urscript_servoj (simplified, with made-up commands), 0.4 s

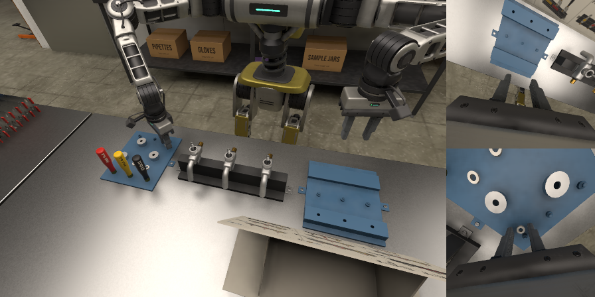R joints 94 50 -126 99 -93 58 -102, 428 -266 872, 0 0 -100, -47 -88 0, 30. L joints 104 72 -99 117 -85 92 -119, 378 313 1057, 0 0 -100, 29 -96 0, 40. Torso joints 478. Base. Camera 896 223 1498, -60 -33 -73, -40 91 -8
right: servoj([1.6466, 0.8666, -2.1924, 1.7354, -1.6160, 1.0052, -1.7850])
right: rq_move(186)
left: servoj([1.8087, 1.2597, -1.7273, 2.0387, -1.4782, 1.5996, -2.0711])
left: rq_move(162)
set_torso([0.478])
set_base([0.000, 0.000, 0.0000])

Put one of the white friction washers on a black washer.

right: servoj([1.6443, 0.8655, -2.1926, 1.7336, -1.6174, 1.0029, -1.7847])
right: rq_move(255)
set_base([0.000, 0.000, -0.0001])
